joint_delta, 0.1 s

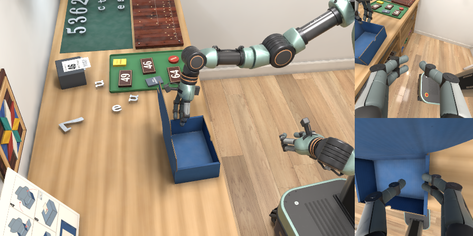R joints 54 -1 46 12 -85 93, 726 -174 921, 25 23 -94, -1 -97 -23, 33, tips 0 -26 145, 12 25 146, -12 24 146. L joints 13 13 117 74 -105 44, 435 93 1018, 0 -82 -57, -99 -8 11, 22, tips 0 20 145, 12 -19 147, -12 -19 146. Torso joints 728. Base. Camera 1008 861 1957, -18 -70 -69, -97 25 0

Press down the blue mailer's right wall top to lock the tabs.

R500500481501518496501t500500500i500500500m500501500 L502499497500499499501t500500500i500499500m500500500 B500500500
